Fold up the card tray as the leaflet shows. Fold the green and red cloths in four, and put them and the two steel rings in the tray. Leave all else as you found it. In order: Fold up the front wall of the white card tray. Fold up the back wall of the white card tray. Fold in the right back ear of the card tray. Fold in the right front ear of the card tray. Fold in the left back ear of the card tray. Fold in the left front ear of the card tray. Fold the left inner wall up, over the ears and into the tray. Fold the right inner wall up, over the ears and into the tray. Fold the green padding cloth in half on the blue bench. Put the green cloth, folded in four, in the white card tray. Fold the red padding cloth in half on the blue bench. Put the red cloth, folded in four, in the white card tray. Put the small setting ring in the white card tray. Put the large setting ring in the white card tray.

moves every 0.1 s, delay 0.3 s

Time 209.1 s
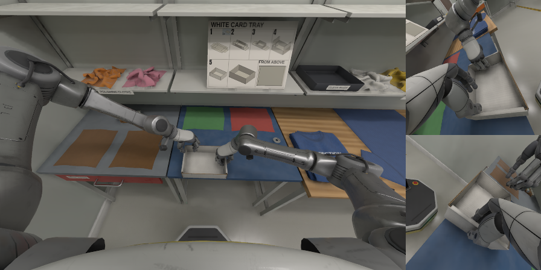C550 R531668343516599499401516500004t517542633i524563634m507563634r489562630e617601294 L481646350501600500405501468037t514476634i525423635m507423635r489421631e396538326 E500550

Rt491525488
Rt491525488
Rt491525488
Rt491525488
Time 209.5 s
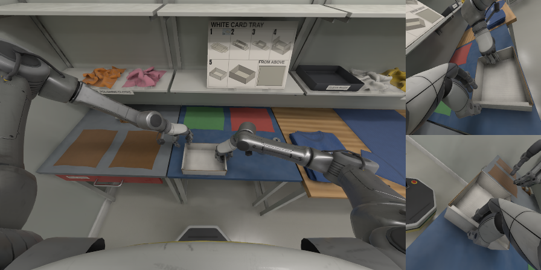C550 R530668346516599499401516500004t517542633i524563634m507563634r489562630e616600297 L474644357501600500411501454037t514476634i525423635m507423635r489421631e394533324 E500550

Rt491525488
R501500499t491525488 L499500497
R501500498t491525489
Rt491525489
Rt491525488
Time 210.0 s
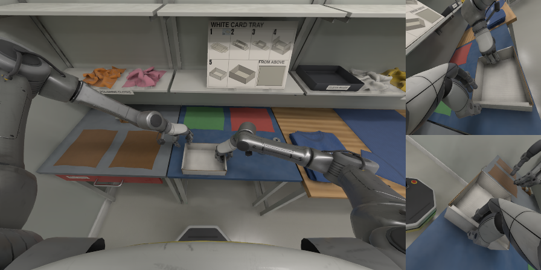C550 R530668346516599500401516500004t517542633i524563634m507563634r489562630e615600296 L474644357500600500411501454037t514476634i525423635m507423635r489421631e394532324 E500550

Rt491525488
Rt493521491i499490496m499495498
Rt496509497i500496499m500498499r500498499
Rt500499500i500501500m501500500r500501500
Rm500501500
Rm500501500r500501500
Rt500500499i500501500m500501500r500501500
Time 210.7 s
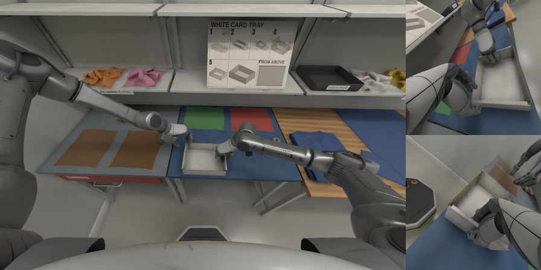C550 R531669346516599500401516500004t517542633i525563634m507563634r489562630e616600296 L474644357500600500411501454037t514476634i525423635m507423635r489421631e394532324 E500550

Rt500498500i500502500m500503500r500503500
Rt499492500i500507500m500507500r500506500
Rt498486501i500511501m500511501r500510501
Rt498489501i500509501m500507501r500509501
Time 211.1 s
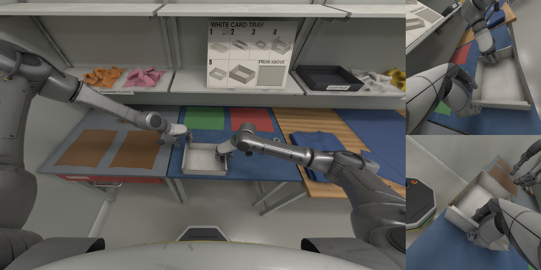C550 R531669346516599500401516500009t517540633i525565635m507565634r489563630e616600296 L474644357500600500411500454037t514476634i525423635m507423635r489421631e394532324 E500550

Ri500504501
Ri500499500r499503500
Ri500499500m499500500
R500499499500500501500
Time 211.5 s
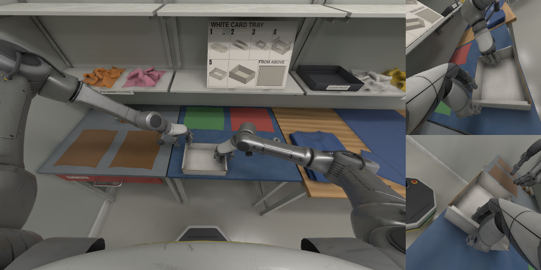C550 R531669346516599500401516500030t515528634i525575635m507574635r489573631e616600296 L474644357500600500411500454037t514476634i525423635m507423635r489421631e394532324 E500550

R500498499500500502500
R500496499500500503500
R500494500500500504500
R500489499500500505500
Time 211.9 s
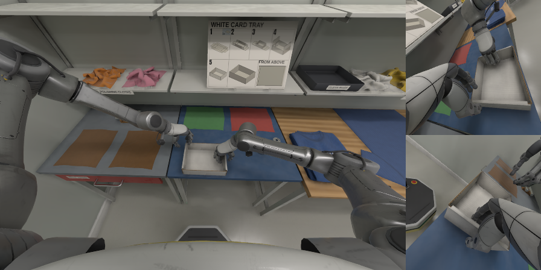C550 R531669346515599499401515500032t515527634i525575636m506574635r488575631e616600296 L474644357500600500411501454037t514476634i525423635m507423635r489421631e394532324 E500550

R500484499500500506500
R500477499500500506500
R501472499500500506500
R500469499500500505500
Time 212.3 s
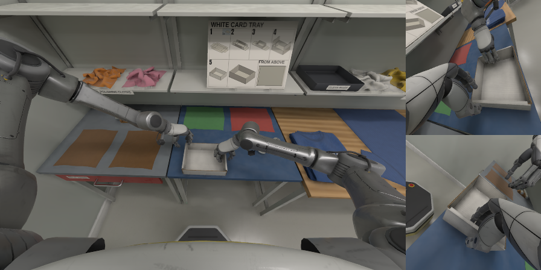C550 R530665346509600499400509500032t515527634i525575636m506574635r488575631e618599295 L474644357500600500411500454037t514476634i525423635m507423635r489421631e394532324 E500550

R500469500500501503500
R501475505500506502500
R504484511500512501500
R505489514500516500500
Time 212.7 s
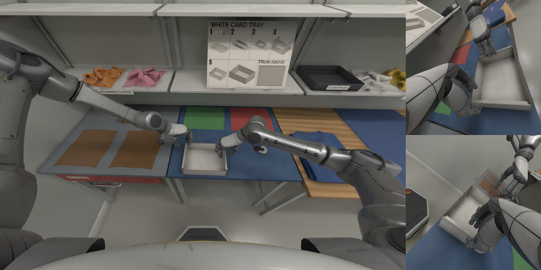C550 R530655346502600500400502500032t515527634i525575636m506574635r488575631e622595294 L474644357500600500411500454037t514476634i525423635m507423635r489421631e394532324 E500550

R504490515500517500500
R504489515500517500500
R504489515500517500500
R503493510501512500500
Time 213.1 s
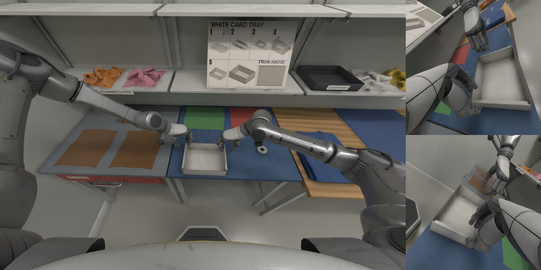C550 R532647351500600500402500519032t515527634i525575636m506574635r488575631e624592293 L474644357500600500411500454037t514476634i525423635m507423635r489421631e394532324 E500550

hold
hold
R499498506501506500500t500499500i500501500m500502500r500501500 L499498503501494499500
R499497513501513500500t500497500i500503500m500503500r500503500 L498497507502489497500
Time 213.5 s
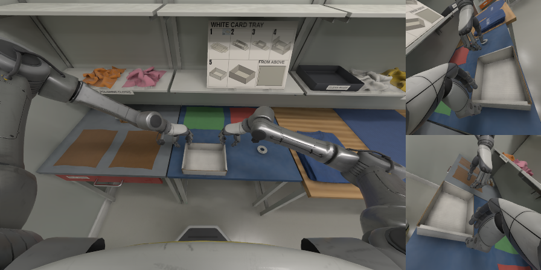C550 R533643356500600500407500538032t515527634i525575636m506574635r488575631e624594292 L474644357500600500411500454037t514476634i525423635m507423635r489421631e394532324 E500550

R499496516501516500500 L497496508503487496500
R499496516502517501500 L497497507503486497500
R499496516502517501500 L497497508504486497500e507496503
R500497516502516501500 L497496508504487497500e499502500
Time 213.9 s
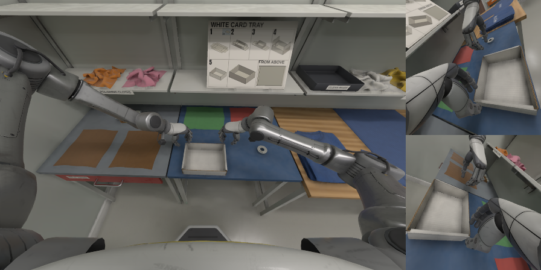C550 R533643360500600500413500549035t514525634i525577636m506577635r488577631e623595292 L474643359503600502417504445037t514476634i525423635m507423635r489421631e396530325 E500550

R499497516502516500500 L496497508503486497500e496506499
R499497516502517500500 L496497509503486497500e498507500
R499496516502517500500 L497497511503486497500e497508500
R499496516502516500500 L497496514503486498500e499508501
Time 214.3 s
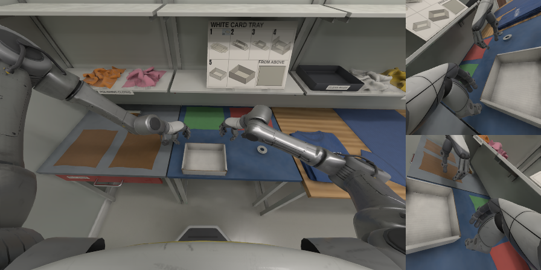C550 R533642367498600502425497567037t514524634i525578636m506577635r488578631e619601292 L473642363507600507428510431037t514476634i525423635m507423635r489421631e397528325 E500550

R499496516502516500500 L497496517501486499500e504506503
R499496516502516501500 L498496520500486500500e506504504
R499496516502516501500 L498496522500486501500e509503505
R499497516502516500500 L497496522500486501500e509503505
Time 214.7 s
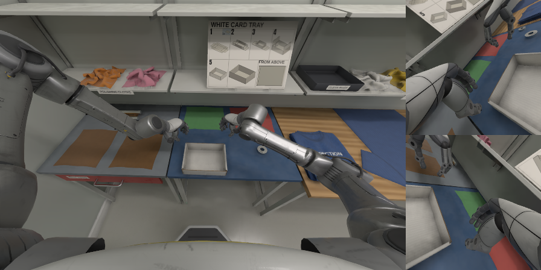C550 R533640375499600505446496584037t514524634i525578636m506577635r488578631e613606293 L471641369508599512447515417037t514476634i525423635m507423635r489421631e396530325 E500550

R499496516502516500500 L498495522499486501500e509504505
R498496516502517500500 L498495523499486500500e511506506
R498496516502517500500 L497496523500486501500e511506506
R499496516502516500500 L498496523500485501500e510508506
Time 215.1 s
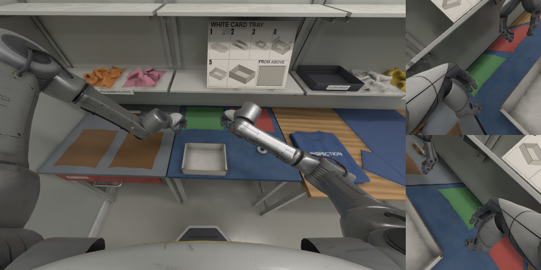C550 R533639383499600507468493595037t514524634i525578636m506577635r488578631e606610296 L470639379505599512465513407037t514476634i525423635m507423635r489421631e399531326 E500550

R499496516502516500500 L498496523499485501500e511508506
R499496515502515500500 L498495521499487501500e512507506
R499498509501510500500 L499496513500492500500e508505504
L501497504501497500500e503505502
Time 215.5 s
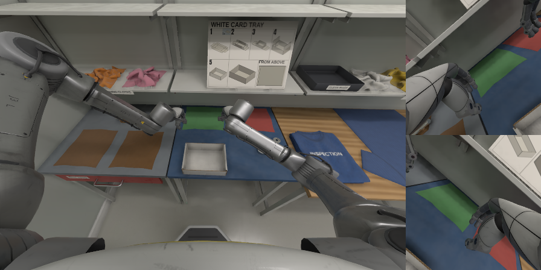C550 R533638390500600509492491599038t514524634i525578636m506577635r488578631e597613299 L469638389502599511486511402037t514476634i525423635m507423635r489421631e402533328 E500550

Le501505501
hold
hold
hold
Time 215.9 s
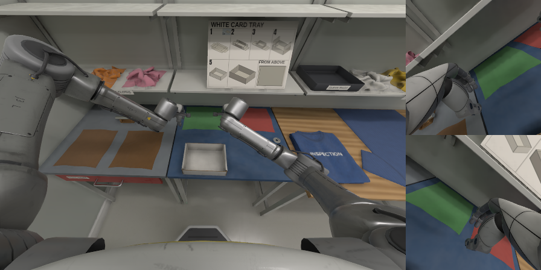C550 R532637393501600510504490599038t514524634i525578636m506577635r488578631e591613301 L468638394501599510496510401037t514476634i525423635m507423635r489421631e405535329 E500550

R500499500
R500498500 L500499500
hold
hold
hold
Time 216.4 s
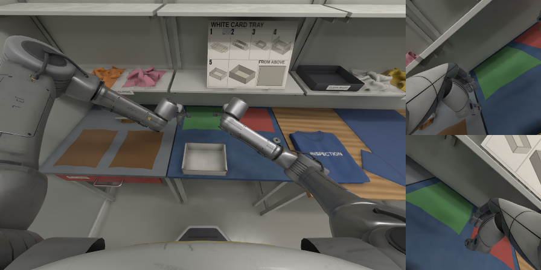C550 R532637394501599510504490599038t514524634i525578636m506577635r488578631e591613302 L468637394501599510496511401037t514476634i525423635m507423635r489421631e405535329 E500550

R501501499 L500501499
R501507499e501506502 L500507499e503509501
R500516499e501515502 L500515499e503517501
R500523499e499521501 L500522499e502524501
R500526499e498522499 L500526499e502528501
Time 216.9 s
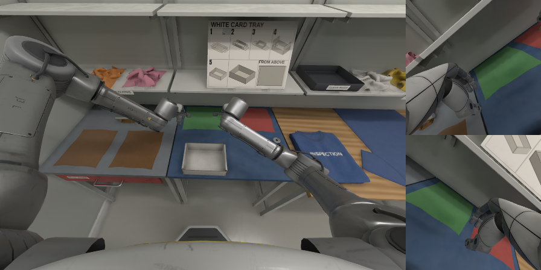C550 R532637394501599510504490599038t514524634i525578636m506577635r488578631e591613302 L468638394501599511496511401037t514476634i525423635m507423635r489421631e405535330 E500550

R500523499e499521500 L500523498e502526501
R500520499e499521501 L500520498e502523501
R500519498e499521502 L500519499e502522501
R500518498e499521502 L500518499e502522501
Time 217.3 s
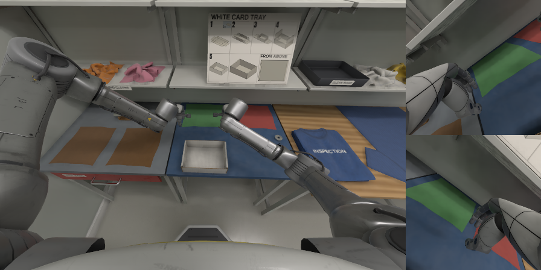C550 R532639394501599510504490599038t514524634i525578636m506577635r488578631e591613302 L468639394501599510496510401037t514476634i525423635m507423635r489421631e405536330 E500550

R500512499e499517503 L500512499e501516500
R500505500 L500505499
hold
hold
